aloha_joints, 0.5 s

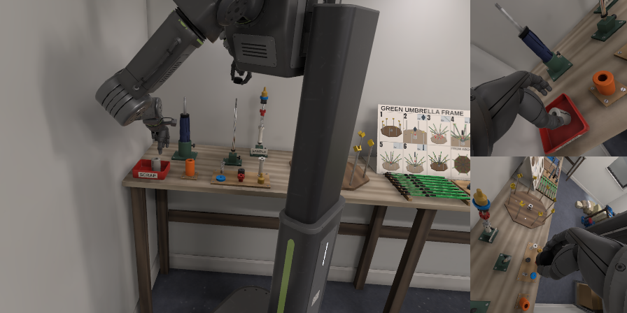R joints 124 39 -140 128 119 -69 -132, 332 -192 361, 21 6 -98, -94 -27 -22, 27, tips 13 20 104, 21 58 105, 5 60 106, -9 36 47, -18 35 42. L joints 35 29 -69 83 46 -39 -4, 481 43 109, 0 0 -100, -59 81 0, 54, tips 13 -6 104, 20 -72 105, 5 -72 106, -8 -34 52, -18 -33 47. Torso joints 921. Base. Camera -380 720 545, 56 -73 -39, -77 -63 6
[0.612, 0.498, -1.197, 1.457, 0.805, -0.687, -0.069, 0.67, 0.013, -0.006, 0.104, 0.020, -0.072, 0.105, 0.005, -0.072, 0.106, -0.008, -0.034, 0.052, -0.018, -0.033, 0.047, 2.165, 0.673, -2.438, 2.231, 2.081, -1.197, -2.303, 0.33, 0.013, 0.020, 0.104, 0.021, 0.058, 0.105, 0.005, 0.060, 0.106, -0.009, 0.036, 0.047, -0.018, 0.035, 0.042, 0.921, 0.000, 0.000, 0.000]

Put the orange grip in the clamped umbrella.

[0.436, 0.445, -1.191, 1.660, 0.454, -0.801, 0.188, 0.68, 0.013, -0.005, 0.104, 0.020, -0.073, 0.106, 0.006, -0.072, 0.105, -0.008, -0.034, 0.055, -0.018, -0.033, 0.048, 2.164, 0.672, -2.437, 2.228, 2.082, -1.197, -2.304, 0.15, 0.013, 0.032, 0.102, 0.020, 0.054, 0.104, 0.005, 0.052, 0.103, -0.009, 0.036, 0.047, -0.018, 0.035, 0.043, 0.921, 0.000, 0.000, 0.000]
